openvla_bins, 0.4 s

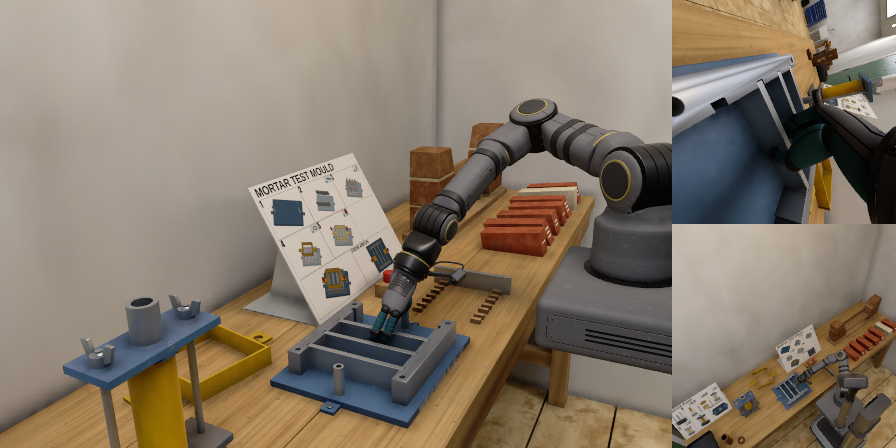R 81 194 987, -30 87 40, -45 24 -86, 8, tips 15 30 102, 20 51 103, 4 50 102. Base. Camera 508, -4 -96 -29

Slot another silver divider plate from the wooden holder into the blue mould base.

130 98 123 128 128 128 46 128 124 128 129 130 128 128 130 128 128 128 128
